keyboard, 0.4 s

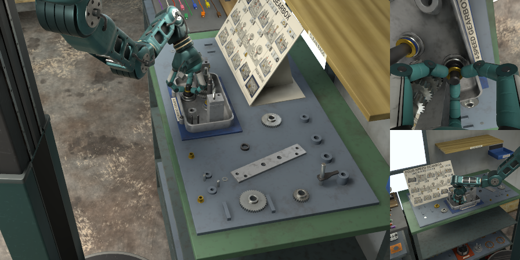R -32 1028 1348, 0 100 0, -77 0 64, 23, tips 0 -21 136, 17 10 136, -16 9 136. Base. Camera 1941, -1 66 75, 100 1 0

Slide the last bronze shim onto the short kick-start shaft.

> f3 z3 thumb 0 -6 2 index 8 5 4 middle -8 5 4
